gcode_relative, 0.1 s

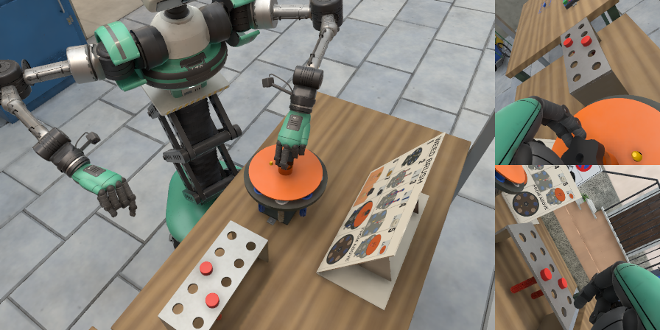R 475 -397 252, 48 -7 -87, 68 66 32, 27, tips 15 18 124, 15 76 125, 7 44 74, -10 40 66, -21 39 60. L 542 46 224, -1 -1 -100, -57 82 0, 42, tips 16 -18 124, 24 -75 125, 6 -74 125, -10 -41 57, -21 -41 52. Base. Camera 1066 -373 966, -57 32 -76, 54 84 -5

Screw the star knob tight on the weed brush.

T1 G91 G1 X0.0 Y0.0 Z0.0 A0.0 B0.0 C0.0 S26.9
T2 G91 G1 X-0.7 Y0.2 Z0.1 A0.0 B-0.2 C-10.7 S27.2
